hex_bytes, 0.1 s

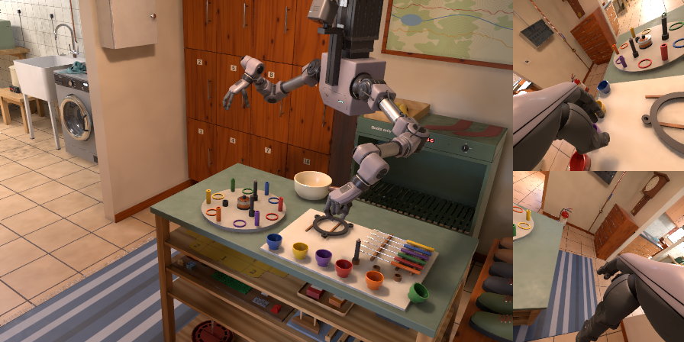R -78 639 2242, 0 100 0, -91 0 -41, 96, tips 15 -12 123, 26 105 124, 5 106 125, -16 106 122, -40 102 103. L 311 779 1374, 0 100 1, 99 0 10, 26, tips 15 -26 124, 22 -67 125, 5 -67 125, -11 -40 66, -27 -38 59. Base. Camera 931, 1 41 91, 100 -3 0

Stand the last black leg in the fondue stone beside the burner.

8008008008008008000008008008008008008008008008008008008008008008006F58B07F68167F17D8BC2800800800800800800800800800800800800800800800800800800
